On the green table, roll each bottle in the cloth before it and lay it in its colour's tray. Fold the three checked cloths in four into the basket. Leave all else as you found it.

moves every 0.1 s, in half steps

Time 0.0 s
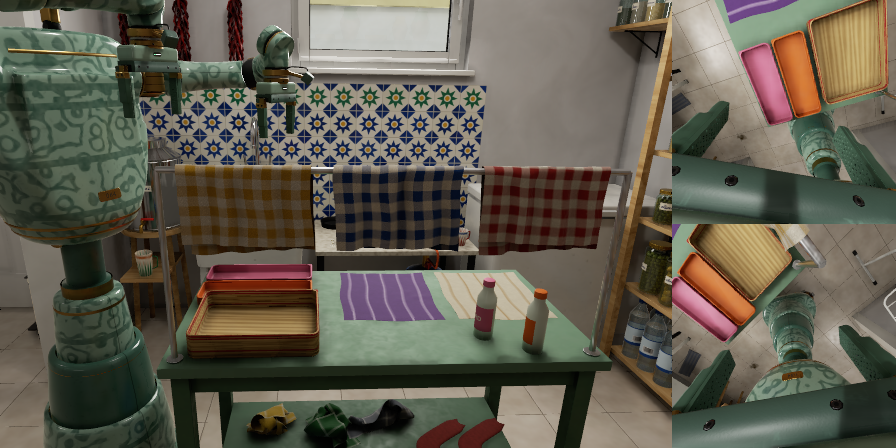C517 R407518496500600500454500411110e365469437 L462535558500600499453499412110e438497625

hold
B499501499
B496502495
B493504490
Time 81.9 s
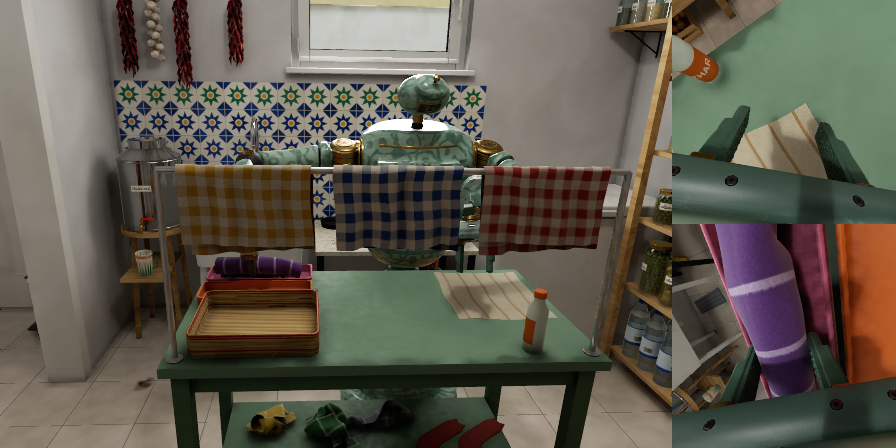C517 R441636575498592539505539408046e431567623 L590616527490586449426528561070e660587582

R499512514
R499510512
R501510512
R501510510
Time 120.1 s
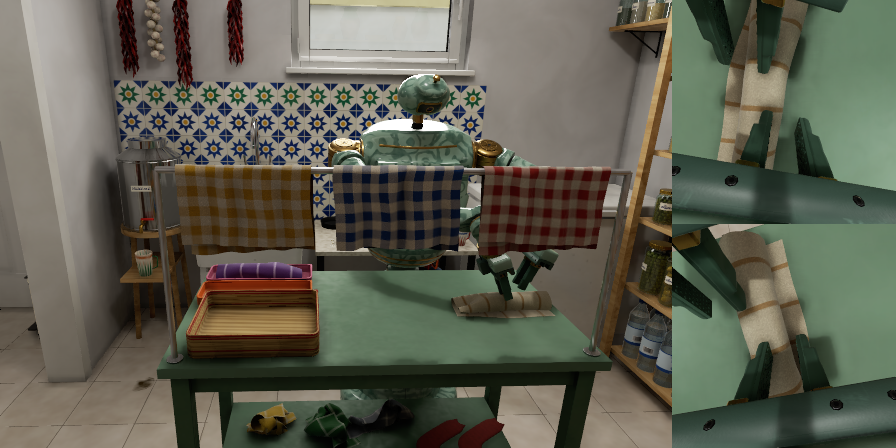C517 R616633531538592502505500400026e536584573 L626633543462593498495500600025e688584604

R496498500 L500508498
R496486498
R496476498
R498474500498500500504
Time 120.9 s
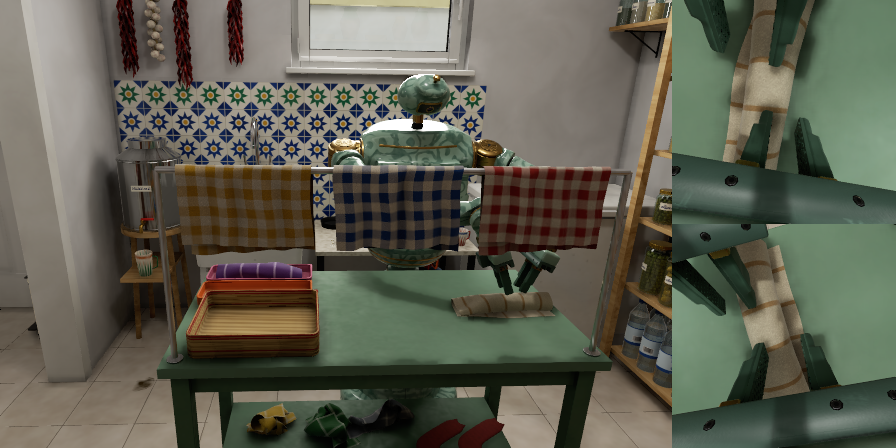C517 R615628530538593499504498400035e533582571 L626634541462593498495500600025e687585603

R498500496496502500500 L501502482
R498500496494502500504 L502502480
L500504480
R498500498496502500505 L500506478
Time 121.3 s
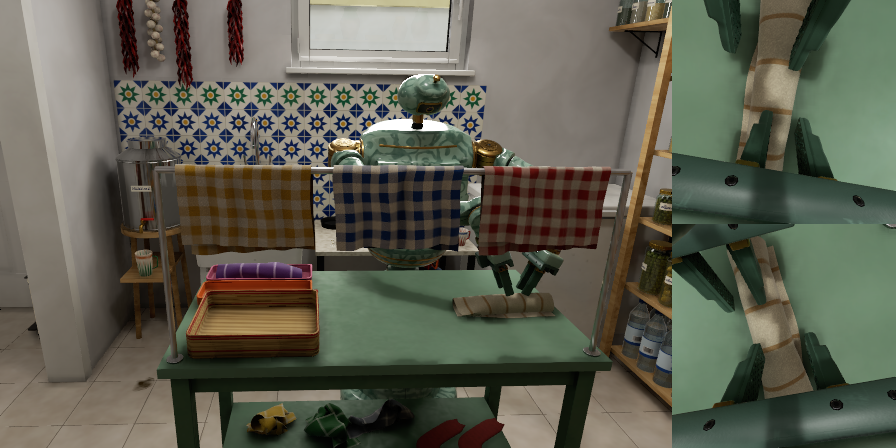C517 R614628530538592496503494400043e532583571 L627634536462593498495500600025e685585600

R498500496494502500500 L502508478
R498500496496502500504 L500508478
R498500496496502500500 L500506478
R498500496494502500505 L500504478
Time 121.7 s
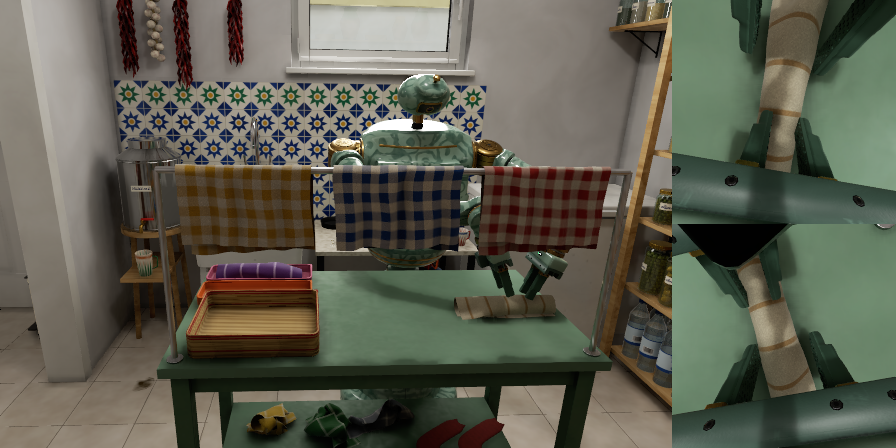C517 R614628529538592492501490400052e531583571 L627634531462593498495500600025e682585596

R498498498 L500500478
R498498498496502500504 L500498478
R498498496494502500500 L502500478
R498500496496502500505 L502500478
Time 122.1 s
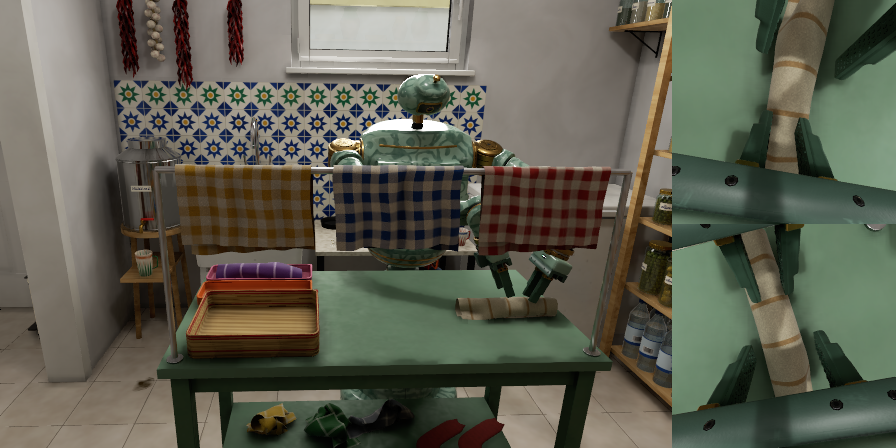C517 R614628528538591488500487401061e529584570 L627634526462593499495500600025e678585593

R498500496496502500500 L500502480
R498500496496502502500 L499504482
L501504484
R500500500498500500500 L501504486
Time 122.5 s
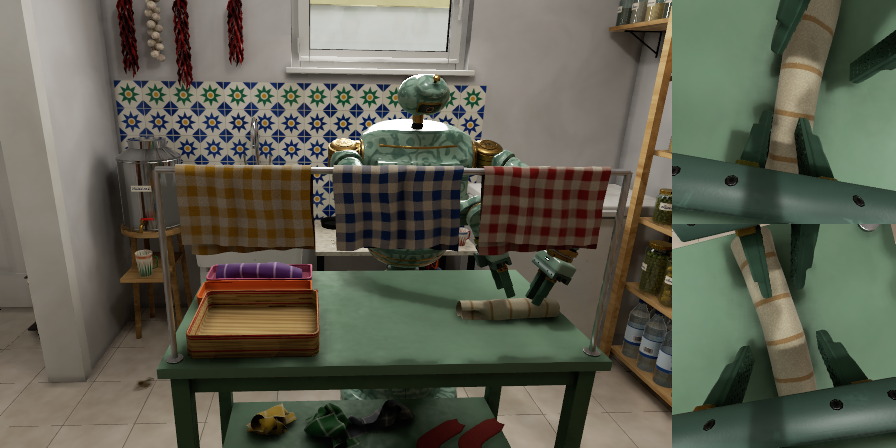C517 R614628527538591485499484401066e529584570 L628634522462593499495499600025e675585590

hold
hold
hold
hold
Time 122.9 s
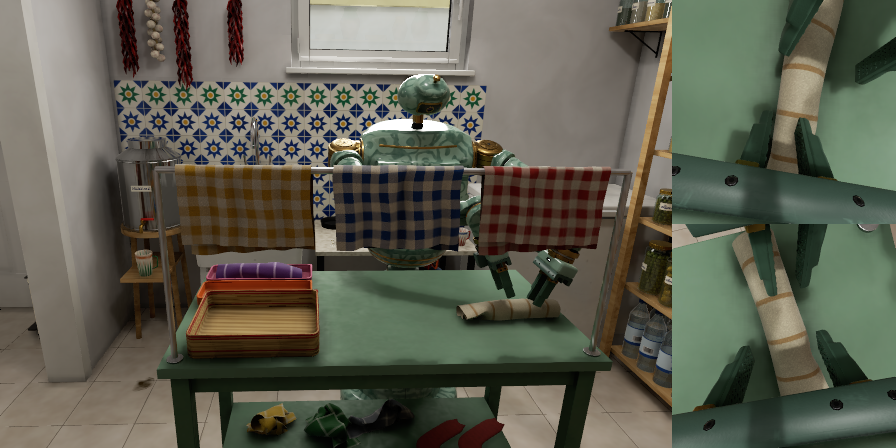C517 R613628527538591484499484401066e528584570 L628634521462593499495500600025e675585590

hold
hold
hold
hold
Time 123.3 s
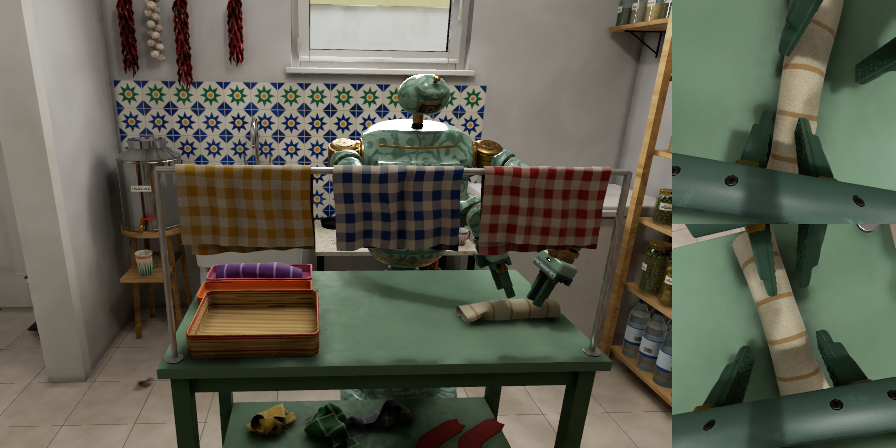C517 R614628527538591484499484401066e528584570 L628634521462593498495500600025e675585590

hold
hold
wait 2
R502506500500498500500
R504514498
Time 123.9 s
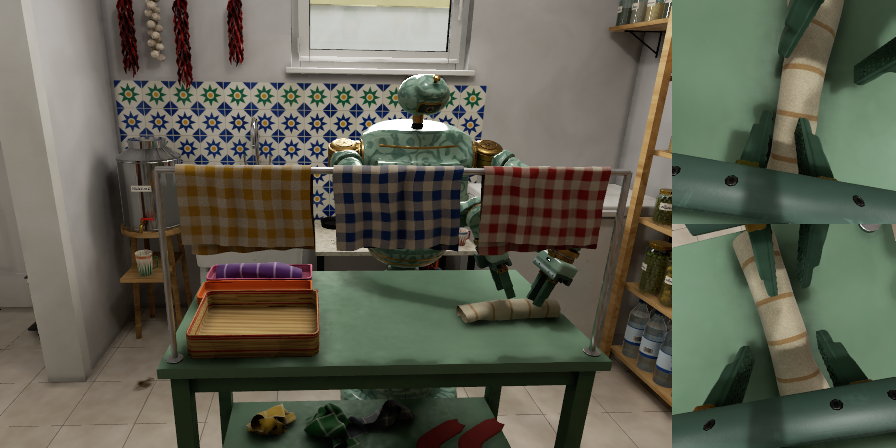C517 R614630527538591485500484401066e529584570 L628634521462593498495500600025e675585590

R504520496500498500500
R506524496500496500500
R506524498
R504522498500498500500
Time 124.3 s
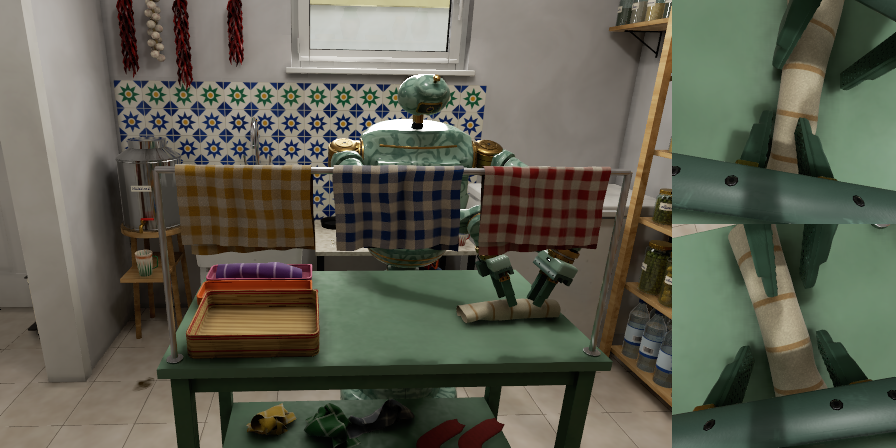C517 R615635526538591486501484401066e531586572 L628634521462593498495500600025e675585590

R502520496500498500500
R502518496
R504516498
R502518498500500500497
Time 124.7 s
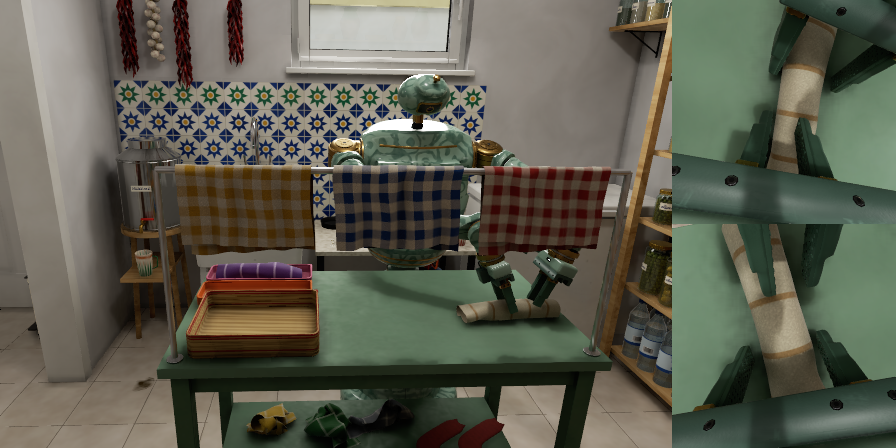C517 R616639525538591486502484401066e534587573 L628634521462593498495500600025e675585590

R500516498500500500497
R502514498
R502510498
R500504500
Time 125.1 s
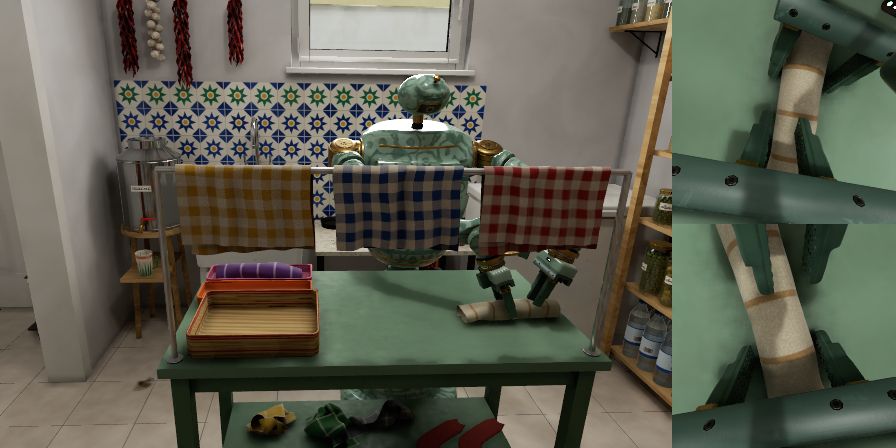C517 R616642525538591486502484401063e535588574 L628634521462593498495500600025e675585590

R500502500
hold
hold
R500498500500500500493
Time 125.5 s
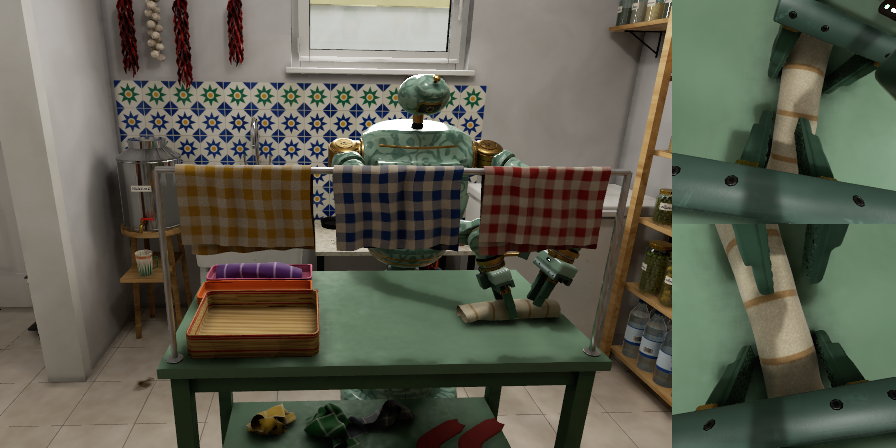C517 R616642525538591486502484401063e535589574 L628634521462593498495500600025e675585590

hold
R498498500500500500493
hold
R500500500500500500493
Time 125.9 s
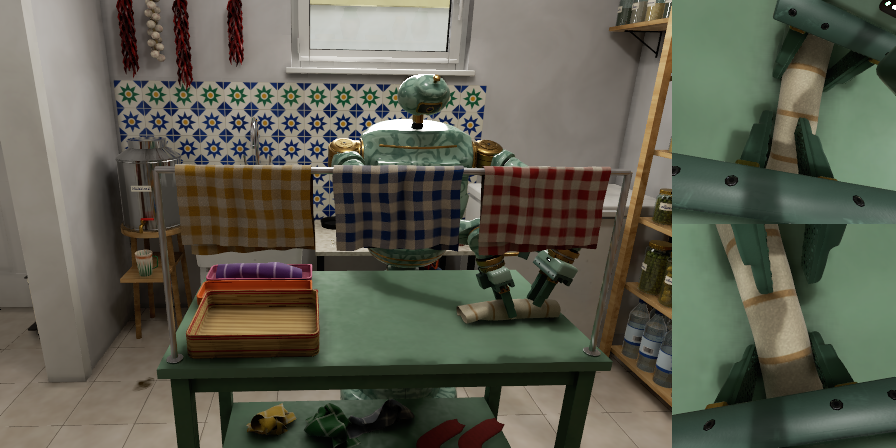C517 R616642525538591486502484401048e535589574 L628634521462593498495500600025e675585590

hold
R500500500500500500493
hold
R498500498500502500493
R500500498500502500504
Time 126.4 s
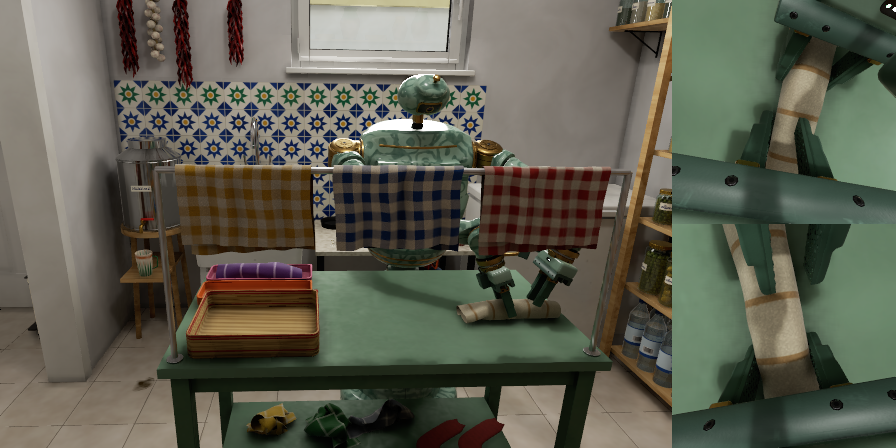C517 R616642525538591487503484401047e535588574 L628634521462593498495500600025e675585590

hold
hold
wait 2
L508488503500500500503
L518472505500500500505
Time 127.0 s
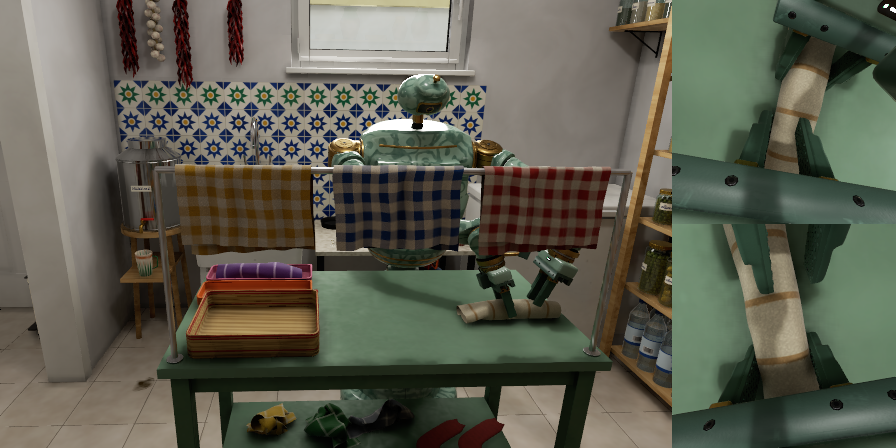C517 R616642525538591487503484401047e536588574 L628633521462593498495500600026e675584590

L520458505
R498498502 L517454507
R498492504 L509458509496498496500
R498482504 L501462508492498493504
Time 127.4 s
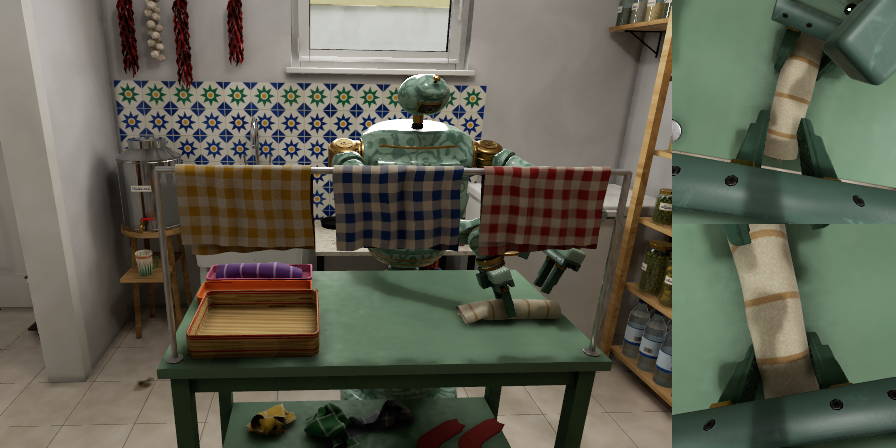C517 R616642525538591486502484401047e535588574 L632624523463593497494501600030e679580592

R498468506 L499462512491496491500
R497460510 L499464518489496491500
R497460512 L496466520488498493500
R495464512 L494468522490498493503
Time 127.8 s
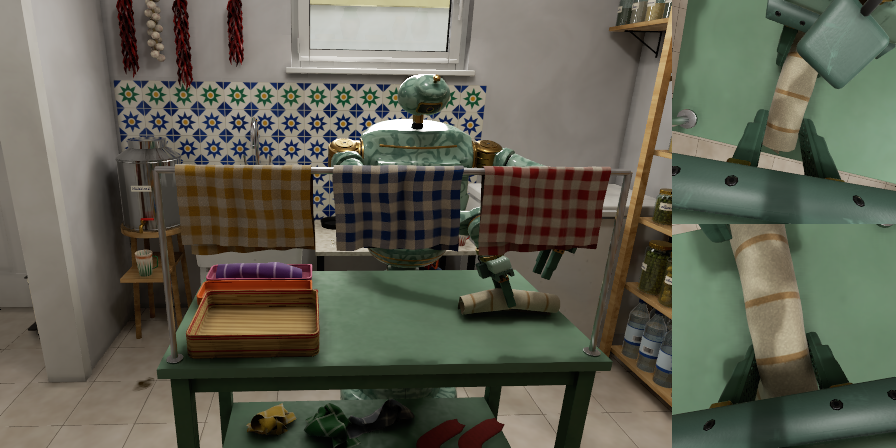C517 R615634527538591486502484401047e532586572 L632616526469594488492510599034e684577595

R491472513502500498500 L492468521491496491500
R481480515506498498500e475492490 L494468522491496491500
R471482518508498501500e465494489 L492470523490498493500
R462482521508498501500e455498487 L492470523490498493503
